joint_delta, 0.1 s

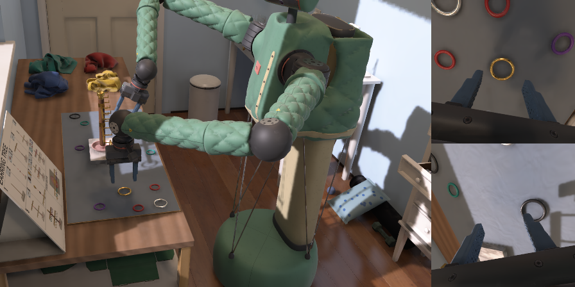R joints 110 42 -125 126 61 -63 3, 691 -152 82, 43 -2 -90, -90 1 -43, 62. L joints 94 56 -104 106 89 -78 -40, 760 320 66, 0 -1 -100, 100 0 0, 62. Torso joints 618. Base. Camera 933 1677 973, -30 -82 -49, -95 30 8

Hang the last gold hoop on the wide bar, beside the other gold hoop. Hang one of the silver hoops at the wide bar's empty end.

R490553516470621497366500 B500500500
